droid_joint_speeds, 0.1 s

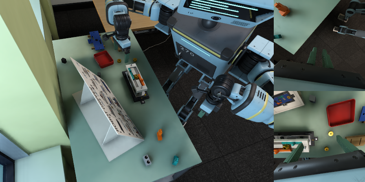R joints 118 74 -75 133 -83 99 -105, 377 -315 125, 0 1 -100, -26 -97 -1, 108. L joints 125 56 -81 134 99 -97 -9, 376 219 129, 0 0 -100, -100 -5 0, 19. Torso joints 330. Base. Camera 942 231 874, -48 -34 -81, -67 74 9

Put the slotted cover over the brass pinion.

[-0.20, 0.64, 0.01, -0.12, -0.12, -0.18, 0.64, 0.00, 0.00, 0.00, 0.00, 0.00, 0.00, 0.00, 0.00, 0.83, 0.000, 0.000, 0.000, 0.00]
